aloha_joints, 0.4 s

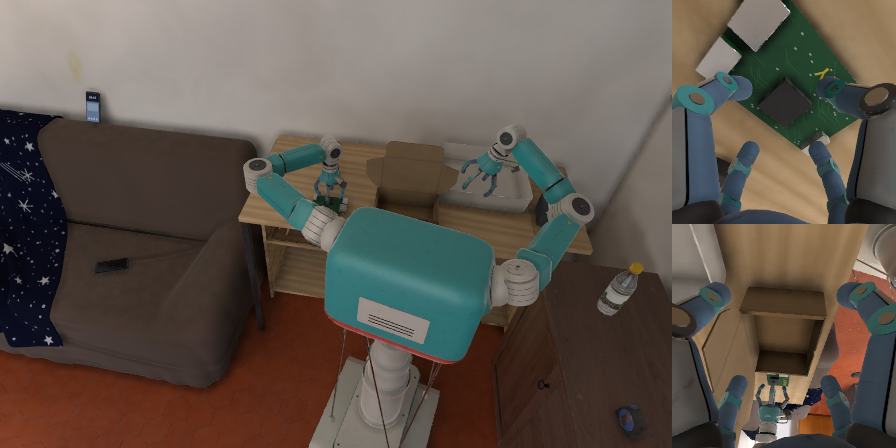R joints 90 43 -50 84 101 -98 -87, 499 -100 220, 0 31 -95, -87 48 15, 100, tips 0 -57 123, 57 0 123, 0 56 123, -56 0 123. L joints 52 82 -46 108 -90 90 -130, 425 414 47, 0 1 -100, -97 -22 0, 67, tips 0 40 123, 40 0 123, 0 -40 123, -40 0 123. Torso joints 385. Base. Camera -801 -102 1155, 67 27 -69, 39 -92 2
[0.909, 1.436, -0.805, 1.886, -1.571, 1.576, -2.262, 0.53, 0.000, 0.040, 0.123, 0.040, 0.000, 0.123, 0.000, -0.040, 0.123, -0.040, 0.000, 0.123, 1.568, 0.751, -0.874, 1.471, 1.766, -1.702, -1.512, 0.79, 0.000, -0.057, 0.123, 0.057, 0.000, 0.123, 0.000, 0.056, 0.123, -0.056, 0.000, 0.123, 0.385, 0.000, 0.000, 0.000]

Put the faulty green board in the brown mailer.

[0.899, 1.432, -0.809, 1.886, -1.582, 1.563, -2.261, 0.54, 0.000, 0.041, 0.123, 0.040, 0.000, 0.123, 0.000, -0.040, 0.123, -0.041, 0.000, 0.123, 1.568, 0.751, -0.873, 1.472, 1.766, -1.702, -1.512, 0.80, 0.000, -0.057, 0.123, 0.057, 0.000, 0.123, 0.000, 0.057, 0.123, -0.057, 0.000, 0.123, 0.385, 0.000, 0.000, 0.000]
